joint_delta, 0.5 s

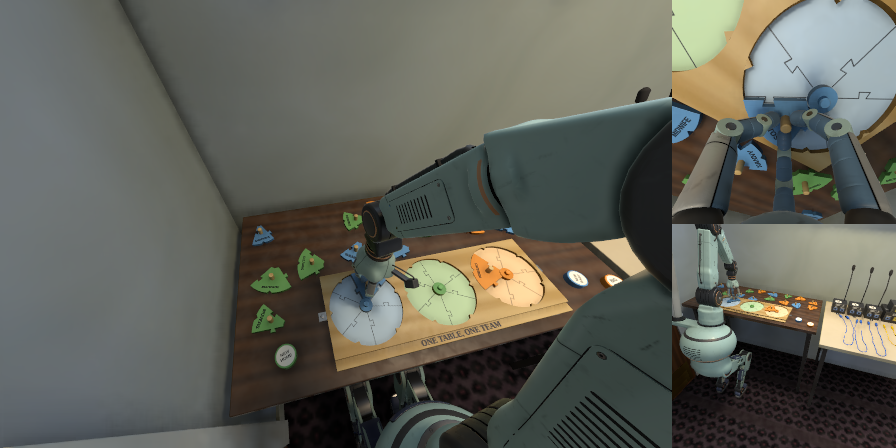R joints -8 -1 133 -1 36 -89, 305 49 817, 0 2 -100, -13 99 2, 15, tips 0 -14 146, 14 9 147, -14 8 146. Torso joints 121. Base. Head -13 50. Camera 65 193 1367, 63 -14 -76, -22 -98 0

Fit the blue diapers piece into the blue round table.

R499483493500524500522t500488500i509505500m491506500
